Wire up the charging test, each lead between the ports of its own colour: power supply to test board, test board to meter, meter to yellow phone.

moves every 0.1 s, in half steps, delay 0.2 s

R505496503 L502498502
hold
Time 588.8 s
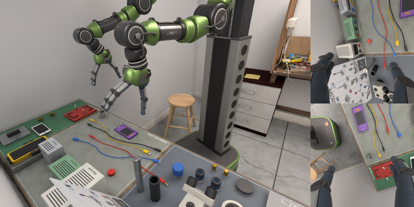C529 R432579469500600500418500443126t500425646i512574647m488574647e481493510 L472573376461588473572548550126t500575645i512426647m488426647e553510432

hold
R505496505
hold
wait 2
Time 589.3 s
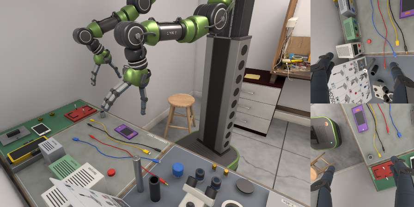C529 R432579469500600500418500443126t500425646i512574647m488574647e481492510 L472573376461588473572548550126t500575645i512426647m488426647e553510432

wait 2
R505498505t500501500i500499500m500499500 L505498503
R501506506497502505500t500509500i500491500m500491500 L513498506500506500500
R496516511492502512500t500512500i500488500m500488500 L524496512500514500500
R492530524483504521500t500511499i500489499m500489499 L544496521500524498500
R492540538478506528500t500510499i500490499m500490499 L559492527500534498500
R503552566479508532500t500511500i500489500m500489500 L566492530498542498500
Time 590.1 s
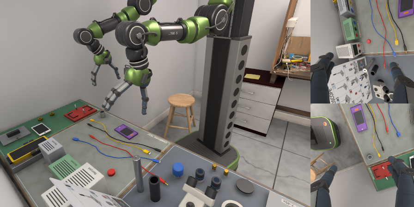C529 R431581469497600498417496444111t500435646i512563647m488563647e484499514 L474573377460588475574548547126t500575645i512426647m488426647e556513434

R518558594481510530500t500512500i500488500m500488500 L565490528494546501500
R536562616486510523500t500512500i500488499m500488499 L563492524492546501500
R547558624492510515500t500512495i500488494m500488494 L563492524492546499500
R554554627497508509500t500512490i500487489m500487489 L563492524492548499500
R558552626501508504500t500513485i500487486m500487486 L565492524491548497500
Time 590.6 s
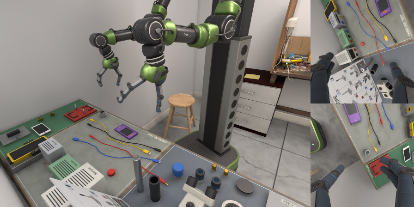C529 R431591483479597486417474450080t500450645i512548646m488548646e500519530 L485571382454587484584548524126t500575645i512426647m488426647e566521439

R562550626502506502500t500512489i500489490m500489490 L569494525491548497500
R565548625506506499500t500503499i500499499m500499499 L572494529493546495500
R569546624508506497500t500510496i500493497m500493497 L577496534493546495500
R571544622507506495500t500502498i500498498m500498498 L579494535495546493500
R575542621507506493500t500500497i500499498m500499498 L584496539494548491500
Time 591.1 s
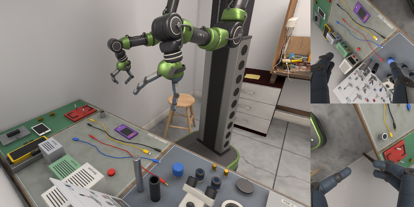C529 R442602509474596486416471455045t500468632i512530632m488530632e519531547 L499570388452588496587548491126t500575645i512426647m488426647e577527446

R577542619509506490500t500498500i500501500m500501500 L586496540496548488500
R579540619508506488500 L590498544498548488500
R580540616508506487500 L593496545498546488500
R584536616508508485500 L593496549500546488500
R588536615510508484500 L595496549500546488500
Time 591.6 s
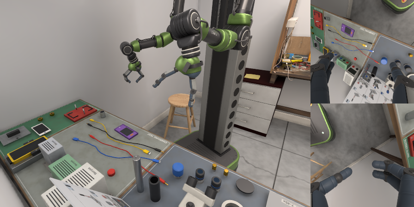C529 R459612537480598493412479457041t500471630i512528631m488528631e537534558 L518569397459591509581541457126t500575645i512426647m488426647e591533456

R592532612507508483500 L594496551500548488500
R593530608507508481500 L593496549500548490500
R592528602505510481500 L591496548499548492500
R587528595505510481500 L589496546499548494500
R567528576504508487500 L585494545497548494500
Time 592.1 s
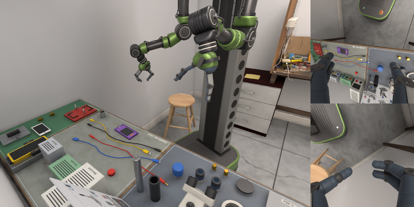C529 R475619559491600497408490461040t500471630i512528631m488528631e546534559 L536569407471593520567535434126t500575645i512426647m488426647e601534464

R546524555503506491500 L582494541495548497500
R525516530 L577494538495546497500
R511508516 L573496534496542499500
L558496529496534499500
R500500502 L544496521498524500500
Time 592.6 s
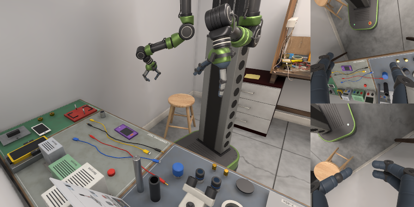C529 R489624574500600499406500466040t500471630i512528631m488528631e551534558 L555568417483595527539531413126t500575645i512426647m488426647e615533479

L524498512498514500500
hold
L505500503
hold
hold
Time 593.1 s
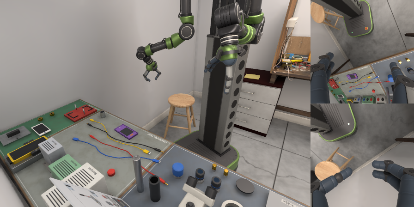C529 R489624575500600500406500466040t500471630i512528631m488528631e551534558 L562567420487595527526530408126t500575645i512426647m488426647e619532484

hold
hold
hold
R502498502
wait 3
R502500500
B504500502
B511501507
L502500500 B519502512
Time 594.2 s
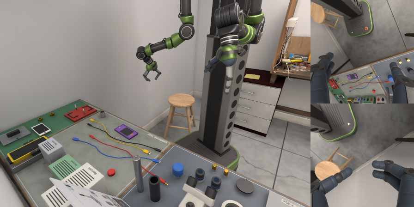C529 R489624575500600500406500466040t500471630i512528631m488528631e550534558 L562567420487595527526530408126t500575645i512426647m488426647e618532484

B526503517
B533504521
B540505526
B546506530
B551507533
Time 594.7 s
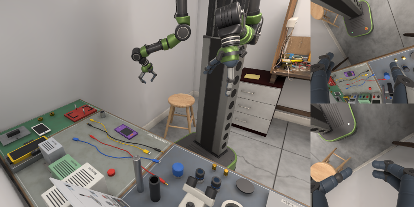C529 R477624560500600500408500461040t500471630i512528631m488528631e537534545 L559567411485595526532530410126t500575645i512426647m488426647e610532476

B555507535
B558508538
B561509540
B564509542
B565509542
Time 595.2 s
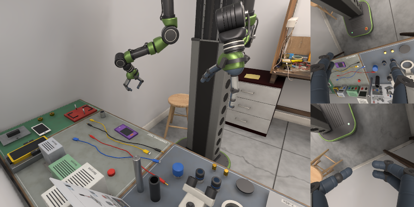C529 R454624529500600500413500450040t500471630i512528631m488528631e518534523 L553567390482595524542530414126t500575645i512426647m488426647e598532463

B565509542
B564509541
B562508540
B559508539
B555508537
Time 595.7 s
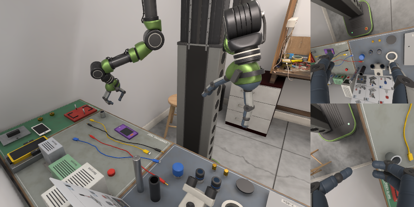C529 R431624483500600500422500437040t500471630i512528631m488528631e495534487 L550567361479595521555530422126t500575645i512426647m488426647e583532440

B551507533
B546506530
B540505526
B534504522
B527503517
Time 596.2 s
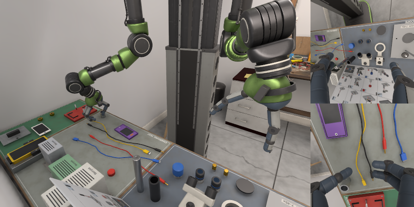C529 R417624442500600500431500428040t500471630i512528631m488528631e480534455 L551567336476595519564530430126t500575645i512426647m488426647e573532420

B519502513
B511501508
hold
hold
hold
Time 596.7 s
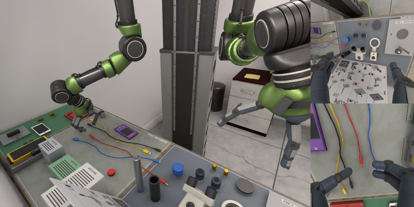C529 R412624423500600500435500424040t500471630i512528631m488528631e475534439 L553567325475595517569530434126t500575645i512426647m488426647e570532410

hold
hold
R500502498t500502500i500499500m500499500
R502506500t500510500i500491500m500491500
R503514504500498500500t500504498i500497499m500497499
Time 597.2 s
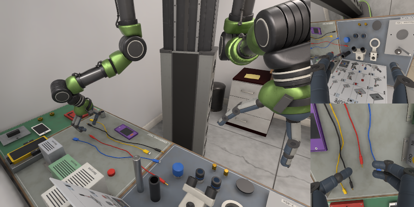C529 R412624423500600500435500424040t500471630i512528631m488528631e474534439 L553567326475595517569530434126t500575645i512426647m488426647e570532410

R503528506t500511494i500491497m500491497
R503540506500496500500t500505500i500495500m500495500
R505552505500496500500t500503502
R503560506500494500500t500498502i500500501m500500501
R503558504t500509495i500492497m500492497
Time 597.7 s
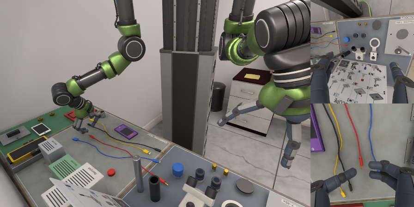C529 R413628423500600500436500423021t500481627i512520629m488520629e473534439 L553567326475595517569530434126t500575645i512426647m488426647e570532410

R503552504t500501500i500498500m500498500
R502540502t500505498i500496499m500496499
R502530502t500496503i500502502m500502502
R500520502
R500514502i500502501m500502501
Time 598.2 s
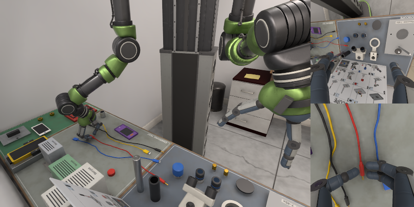C529 R413641424500600500438500421013t500485627i512515629m488515629e467535436 L553567326475595517569530434126t500575645i512426647m488426647e570532410

hold
R500508502
Rt500498502
hold
Rt500497503
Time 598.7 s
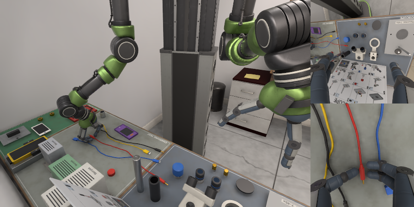C529 R413642424500600500438500421016t500484628i512517630m488517630e466535436 L553567326475595517569530434126t500575645i512426647m488426647e570532410

hold
Rt500496504
R500506502
Rt500502502i500496500m500496500
Rt500503501
R500506500t500503501i500495500m500495500
Rt500503501i500495500m500495500
Rt500503502
Rt500498502i500496501m500498501
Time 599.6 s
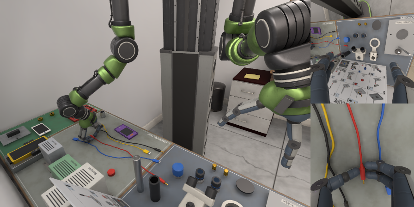C529 R413642424500600500438500421009t500487628i512512630m488513630e466535436 L553567326475595517569530434126t500575645i512426647m488426647e570532410

Ri500495500m500501500
Ri500495500
Ri500495500
Ri500498500
Rt500502500i500498499m500498499
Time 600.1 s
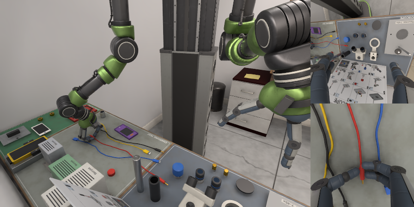C529 R413642424500600500438500421006t500486628i512507631m488512630e466535436 L553567326475595517569530434126t500575645i512426647m488426647e570532410

Rt500505498i500496497m500495498
Rt500507496i500495496m500493497
Ri500495497
hold
Rt500505498
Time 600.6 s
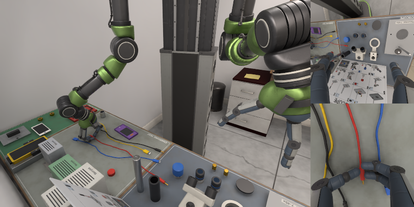C529 R413642424500600500438500421003t500488627i512506630m488510629e466535436 L553567326475595517569530434126t500575645i512426647m488426647e570532410

hold
hold
hold
hold
R502500502
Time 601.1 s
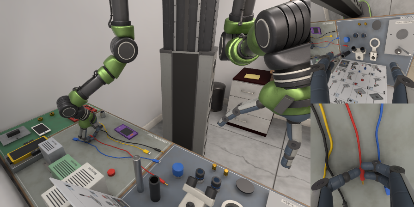C529 R413642424500600500438500421003t500488627i512506629m488510629e466535436 L553567326475595517569530434126t500575645i512426647m488426647e570532410

R502496502
R502494502
R502492502
R500486502t500503500i500497499m500497499
R500476502t500501500i500498499m500499499
R500456502m500498499
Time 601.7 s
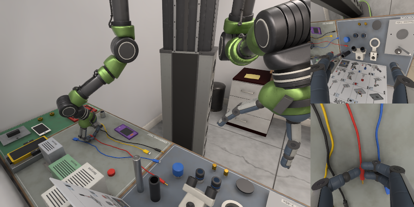C529 R413642424500600500438500421003t500488627i512506630m488510630e466535436 L553567326475595517569530434126t500575645i512426647m488426647e570532410

R499436504500496500500
R485426517500484500500
R467426532500472500500
R455432544500460500500
R447436549500456500500
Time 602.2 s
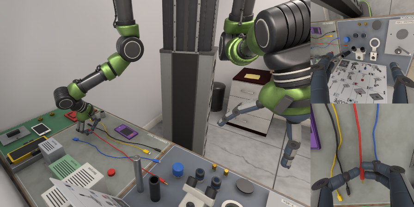C529 R412631425500600500442500418004t500487628i512506630m488510630e472534438 L553567326475595517569530434126t500575645i512426647m488426647e570532410

R446438552502452500500
R446438552502452502500
R446438552502452502500
R453440546500454502500
R480450513500454500500
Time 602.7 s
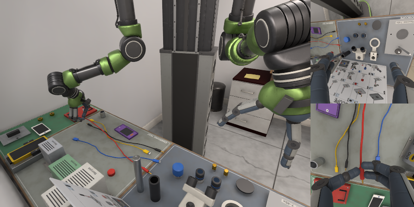C529 R400617435500600500471500404004t500487628i512506630m488510630e474534438 L553567326475595517569530434126t500575645i512426647m488426647e570532410

R514462475500452500500
R544474438502452500500
R563482416500452502500 L502500502
R570486407500452502500
R573488405498452500500
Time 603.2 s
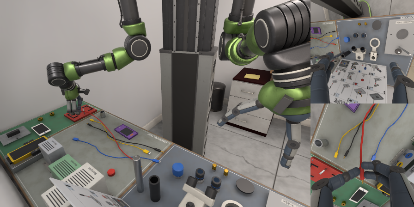C529 R400609433500600500505500400004t500487628i512506630m488510630e480534440 L553567326475595517569530434126t500575645i512426647m488426647e570532410

R571494405500452498500
R571502405498454498500
R569512405498454498500
R571522405498454498500
R569532405498452498500
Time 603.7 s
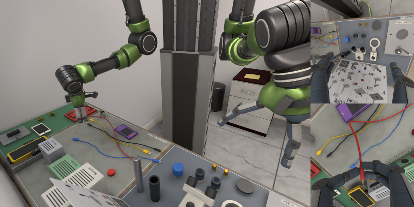C529 R416607411499600501542501409004t500487628i512506630m488510630e484531453 L553567326475595517569530434126t500575645i512426647m488426647e570532410

R567542404498452498500
R565554404498452498500
R565562404498454498500
R561568407498454500500
R556572410498458500500
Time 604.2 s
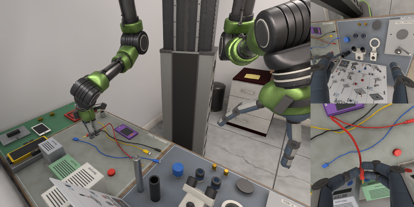C529 R429615393500600501568501427004t500487628i512506630m488510630e476532455 L553567326475595517569530434126t500575645i512426647m488426647e570532410

R535570421498466498500
R515566435498478498500
R496554454
R488542467
R489526484
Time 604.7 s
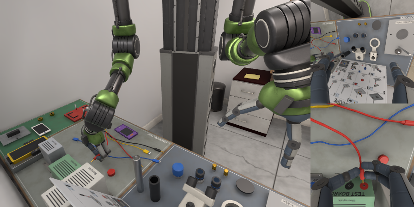C529 R437629376499600500584501446004t500487628i512506630m488510630e468534444 L553567326475595517569530434126t500575645i512426647m488426647e570532410

R495512493
R500504500500500500500
hold
R500498502
hold
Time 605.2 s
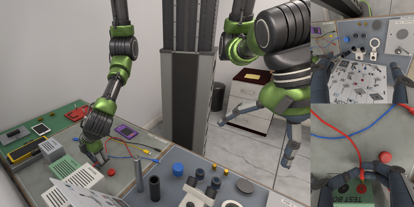C529 R436634373500600500585500447004t500487628i512506630m488510630e466535437 L553567326475595517569530434126t500575645i512426647m488426647e570532410

hold
R498500500496504503500
R498502498494510503500
R497502496493512505500
R495502497493512505500
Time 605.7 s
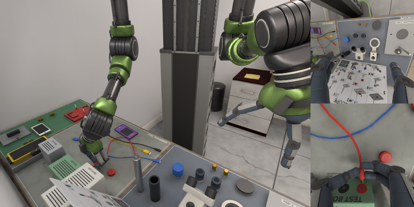C529 R435634373499600499584500446004t500487628i512506630m488510630e466535437 L553567326475595517569530434126t500575645i512426647m488426647e570532410

R493500493
R490500491
R490500488498502500500
R490500489
R492500491
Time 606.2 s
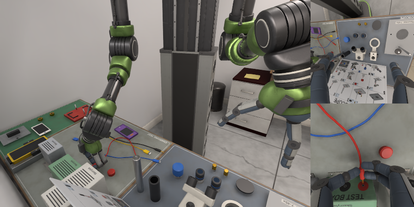C529 R434634371497600496580500441004t500487628i512506630m488510630e466535435 L553567326475595517569530434126t500575645i512426647m488426647e570532410

R492498491
R492498489
R492496487
R491496485
R491496485
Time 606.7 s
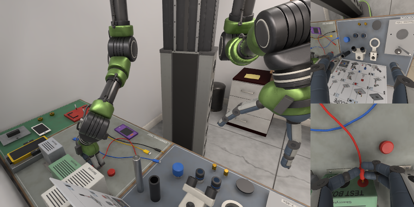C529 R432634369497600495580500440004t500487628i512506630m488510630e465535433 L553567326475595517569530434126t500575645i512426647m488426647e570532410

R492498487t500503499
Ri500497498m500497499
Rt500504498i500496498
Rt500504498
Rt500505497i500495497m500496498
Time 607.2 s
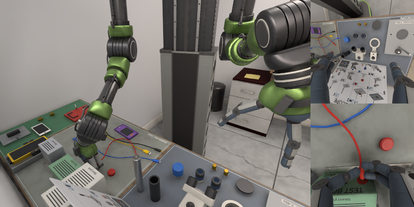C529 R431634368497600496580500440003t500487628i512506630m488509630e465534431 L553567326475595517569530434126t500575645i512426647m488426647e570532410

hold
R494496491t500506497i500494497
R492496487m500495498
R489496482t500506497
R486496478t500507496i500493496m500494497
